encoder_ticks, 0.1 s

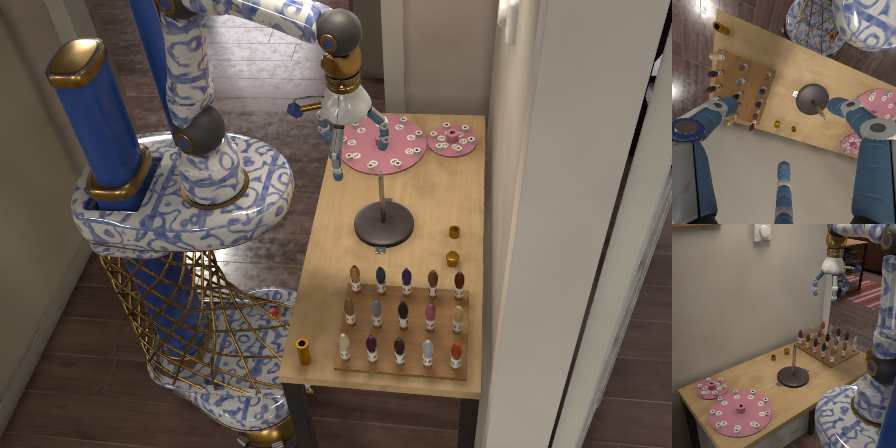R joints 23 3 2 94 0 83 -102, 412 -140 1178, -1 0 -100, 17 99 0, 111, tips 0 -65 147, 54 31 147, -54 31 147. Torso joints 541. Base. Camera 617 -1146 2070, -16 67 -73, 99 15 -9
2310,2084,2066,3120,2044,2993,888,111,0,-65,147,54,31,147,-54,31,147,541,0,0,2048

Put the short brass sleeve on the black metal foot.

2278,2130,2084,3142,2045,2918,1002,95,0,-59,147,45,26,147,-45,26,147,541,0,0,2048
